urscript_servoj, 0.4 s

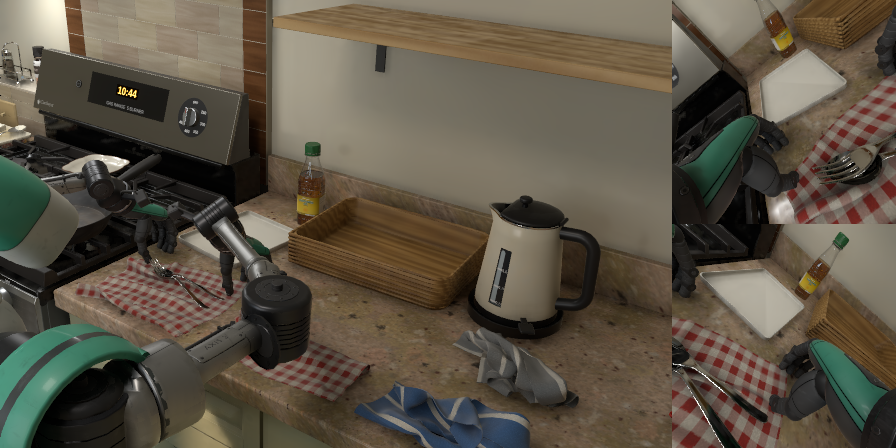R joints 99 12 -88 73 -122 67 -117, 642 62 930, 2 8 -100, 99 10 3, 41, tips 15 19 124, 21 75 125, 4 76 125, -13 76 122, -28 77 109. L joints 97 59 -86 90 72 -56 34, 641 281 929, 2 -8 -100, -100 4 -3, 42, tips 15 -18 124, 21 -76 125, 4 -75 125, -13 -76 122, -28 -78 109. Torso joints 202. Base. Camera -308 -752 1638, 77 48 -42, 54 -84 4
servoj([1.7349, 0.2084, -1.5427, 1.2743, -2.1306, 1.1677, -2.0437]) # right
rq_move(145) # right
set_thumb([0.015, 0.019, 0.124]) # right
set_index([0.021, 0.075, 0.125]) # right
set_middle([0.004, 0.076, 0.125]) # right
set_ring([-0.013, 0.076, 0.122]) # right
set_little([-0.028, 0.077, 0.109]) # right
servoj([1.7004, 1.0344, -1.4997, 1.5645, 1.2638, -0.9796, 0.5935]) # left
rq_move(143) # left
set_thumb([0.015, -0.018, 0.124]) # left
set_index([0.021, -0.076, 0.125]) # left
set_middle([0.004, -0.075, 0.125]) # left
set_ring([-0.013, -0.076, 0.122]) # left
set_little([-0.028, -0.078, 0.109]) # left
set_torso([0.202])
set_base([0.000, 0.000, 0.0000])

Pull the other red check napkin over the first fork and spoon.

servoj([1.7277, 0.2080, -1.5473, 1.2715, -2.1371, 1.1580, -2.0404]) # right
set_thumb([0.015, 0.019, 0.125]) # right
set_middle([0.004, 0.075, 0.125]) # right
set_little([-0.028, 0.078, 0.109]) # right
servoj([1.6915, 1.0316, -1.5027, 1.5600, 1.2597, -0.9712, 0.5943]) # left
set_middle([0.004, -0.076, 0.125]) # left
